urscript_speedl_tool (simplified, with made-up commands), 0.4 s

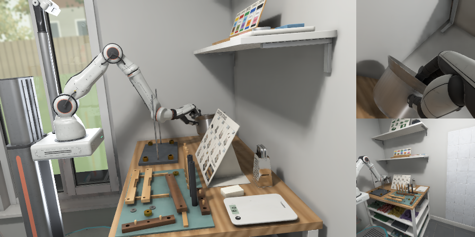R 92 398 1647, 63 73 27, 53 -66 53, 1, tips 23 60 173, 33 82 177, 10 82 177, -14 61 80, -31 60 73. Base. Camera 554, -2 21 98, 100 8 0

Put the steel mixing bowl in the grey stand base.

speedl(in_tool([0.044, 0.043, -0.030, 0.02, 0.02, -0.73]), a=5)
rq_move(254)
set_thumb([0.000, 0.000, 0.000])
set_index([0.000, 0.000, 0.000])
set_middle([0.000, 0.000, 0.000])
set_ring([0.000, 0.000, 0.000])
set_little([0.000, 0.000, 0.000])
set_base([0.000, 0.000, 0.000])
